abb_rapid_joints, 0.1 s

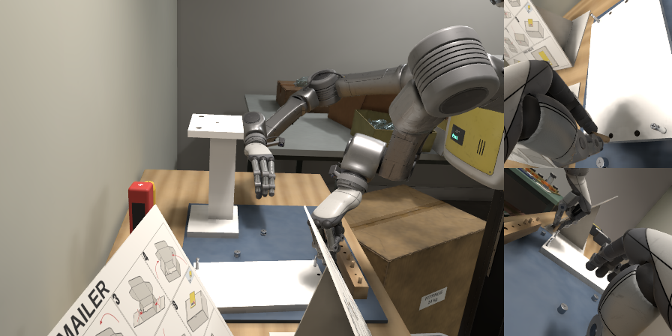R joints 59 57 -81 83 -19 45 77, 611 -109 95, 1 48 -88, -1 88 47, 98, tips 9 -6 134, 25 109 135, 7 108 136, -11 109 131. L joints 99 48 -123 136 54 -85 140, 518 204 84, -13 21 -97, -87 -50 1, 0, tips 17 -40 134, 17 -60 136, 7 -49 69, -11 -46 62. Torso joints 683. Base. Camera 805 1023 590, -13 -93 -35, -99 12 6
T_ROB_R: MoveAbsJ [58.9,56.8,-81.2,83.1,-19.2,44.9,76.5], vmax, fine, tool0;
T_ROB_R: g_MoveTo 98.2;
T_ROB_R: Set_thumb [9.4,-6.0,133.5];
T_ROB_R: Set_index [24.7,108.6,135.5];
T_ROB_R: Set_middle [6.8,108.2,135.6];
T_ROB_R: Set_ring [-11.2,108.8,131.4];
T_ROB_L: MoveAbsJ [99.3,48.4,-122.8,135.7,54.3,-85.4,140.2], vmax, fine, tool0;
T_ROB_L: g_MoveTo 0.0;
T_ROB_L: Set_thumb [16.9,-40.5,134.3];
T_ROB_L: Set_index [17.3,-60.0,135.9];
T_ROB_L: Set_middle [6.9,-48.6,69.4];
T_ROB_L: Set_ring [-11.2,-46.1,61.8];
Set_torso [682.7];
Set_base [0.0,0.0,0.0];

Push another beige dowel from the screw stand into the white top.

T_ROB_R: MoveAbsJ [58.8,56.7,-81.2,83.0,-19.1,45.0,76.4], vmax, fine, tool0;
T_ROB_R: g_MoveTo 98.5;
T_ROB_R: Set_thumb [9.0,-6.5,133.6];
T_ROB_R: Set_middle [6.8,108.4,135.6];
T_ROB_R: Set_ring [-11.1,109.0,131.3];
T_ROB_L: MoveAbsJ [97.5,49.7,-124.3,134.1,51.2,-84.3,139.1], vmax, fine, tool0;
T_ROB_L: Set_thumb [17.7,-48.0,132.3];
T_ROB_L: Set_index [18.3,-53.1,133.6];
T_ROB_L: Set_middle [6.9,-48.5,69.2];
T_ROB_L: Set_ring [-11.1,-46.1,61.7];
Set_torso [683.8];
